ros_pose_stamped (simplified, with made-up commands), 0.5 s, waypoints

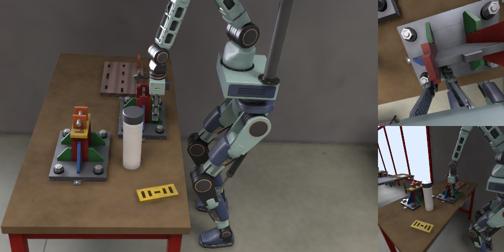R 377 153 811, -1 0 -100, 2 -100 0, 16. Base. Camera 456 1716 1839, -12 -82 -56, -99 8 10
pose: {position: {x: 0.3773, y: 0.1530, z: 0.8109}, orientation: {x: 1.000, y: 0.008, z: -0.003, w: 0.002}}
gripper: {position: 0.0159}
base: {forward: 0.0000, left: 0.0000, turn_left: 0.000}

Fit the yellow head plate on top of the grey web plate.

pose: {position: {x: 0.3777, y: 0.1533, z: 0.8276}, orientation: {x: 1.000, y: 0.008, z: -0.002, w: 0.002}}
gripper: {position: 0.0241}
base: {forward: -0.0001, left: 0.0000, turn_left: 0.000}
